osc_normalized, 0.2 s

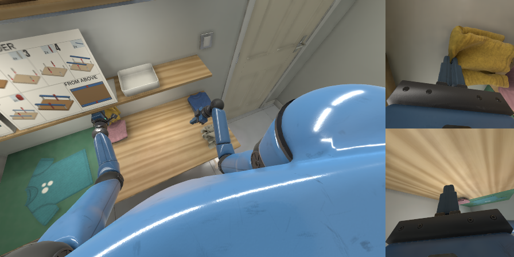R 513 -213 127, 26 56 -79, -91 42 0, 0. L 804 301 194, 99 0 -17, -17 0 -99, 4. Base. Camera 91 -27 856, 45 -20 -87, -41 -91 0

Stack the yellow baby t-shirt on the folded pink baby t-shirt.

[0.000, 0.000, 0.000, 0.000, 0.000, 0.000, 1.00, 0.023, -0.001, -0.028, -0.006, 0.021, 0.000, 0.93, 0.000, 0.000, 0.000]
